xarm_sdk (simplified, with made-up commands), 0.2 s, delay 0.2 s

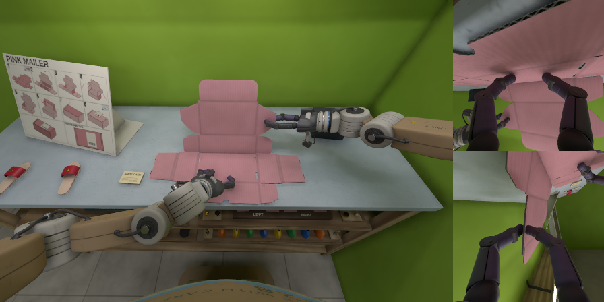R 556 -136 132, 34 89 -29, -86 42 28, 0, tips 0 -14 144, 0 0 143. L 421 19 17, 70 -29 -66, 38 92 0, 46, tips 0 32 146, 0 -30 146. Base. Head 0 50. Camera 98 -1 531, 64 0 -77, 0 -100 0
right.set_servo_cartesian([555.9, -135.8, 131.5, 136.1, 66.2, -157.2])
right.set_gripper_position(0)
right.move_thumb(0.0, -13.7, 144.1)
right.move_index(0.0, -0.2, 143.1)
left.set_servo_cartesian([421.4, 18.6, 16.7, 179.8, 49.0, 157.3])
left.set_gripper_position(307)
left.move_thumb(0.0, 32.0, 146.3)
left.move_index(0.0, -30.1, 146.4)
base.move(0.0, 0.0, 0.0)
head.move(-0.1, 50.0)

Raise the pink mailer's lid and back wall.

right.set_servo_cartesian([501.7, -138.3, 132.0, 197.7, 60.2, -83.1])
right.move_thumb(0.0, 3.7, 135.7)
right.move_index(0.0, -23.9, 127.6)
left.set_servo_cartesian([421.2, 20.1, 7.3, 179.6, 48.1, 157.6])
left.set_gripper_position(315)
left.move_thumb(0.0, 30.4, 146.2)
left.move_index(0.0, -32.6, 147.4)
base.move(0.0, -0.1, 0.0)
